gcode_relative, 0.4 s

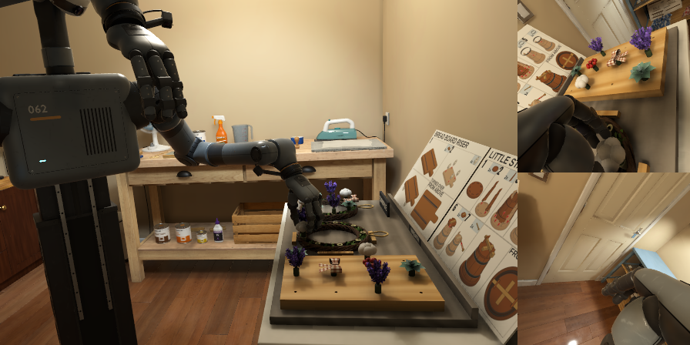R 501 65 429, 0 0 -100, 100 0 0, 96, tips 17 -13 122, 29 106 123, 6 107 125, -18 107 121. L 315 507 77, -1 2 -100, -100 -4 1, 43, tips 17 -17 124, 26 -77 125, 6 -76 124, -13 -40 66. Base. Camera 1076 -143 449, -81 54 -21, 57 82 -7

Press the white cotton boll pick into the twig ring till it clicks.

T2 G91 G1 X0.9 Y-2.3 Z15.1 A0.0 B0.0 C0.0 S48.5
T2 M100 (thumb) -0.1 2.5 0.0
T2 M100 (index) 0.2 -2.0 -1.0
T2 M100 (middle) 0.0 -3.8 0.0
T2 M100 (ring) 0.0 0.0 1.1
